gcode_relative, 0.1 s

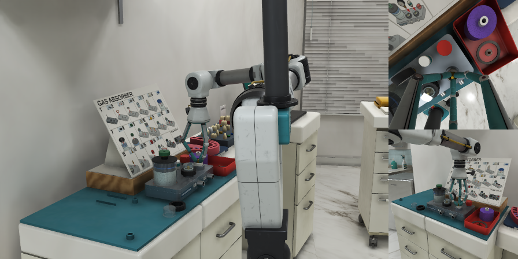R 300 -697 94, 0 0 -100, -98 -18 0, 8, tips 0 -12 198, 7 4 198, -9 5 198. Base. Camera -52 1101 665, 19 -95 -24, -98 -20 -1

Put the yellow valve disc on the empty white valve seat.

G91 G1 X0.0 Y0.0 Z0.0 A0.0 B0.0 C0.0 S16.6
M100 (thumb) 0.0 0.0 1.2
M100 (index) 1.3 0.7 0.1
